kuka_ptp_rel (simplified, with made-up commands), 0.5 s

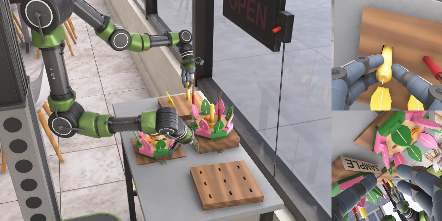R joints 23 -6 105 34 -74 -153, 465 -206 155, 5 78 -62, -82 39 42, 24, tips 0 -21 146, 12 20 147, -12 20 147. L joints 13 35 49 37 -89 82, 659 297 106, -1 5 -100, 13 -99 -5, 7, tips 0 12 145, 12 -12 147, -12 -12 147. Torso joints 767. Base. Camera 159 -1405 986, 19 85 -50, 97 -24 -4

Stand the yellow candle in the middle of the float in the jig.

R: PTP_REL {A1 13.20, A2 -3.40, A3 4.16, A4 1.11, A5 -2.04, A6 -2.44}
R: GRIP(79.3)
R: SET_thumb({thumb_x 0.0, thumb_y -18.8, thumb_z 0.2})
R: SET_index({index_x 0.0, index_y 19.2, index_z 0.2})
R: SET_middle({middle_x 0.0, middle_y 19.2, middle_z 0.2})
L: PTP_REL {A1 -0.02, A2 0.06, A3 -0.12, A4 -0.01, A5 0.05, A6 -0.01}
L: GRIP(0.0)
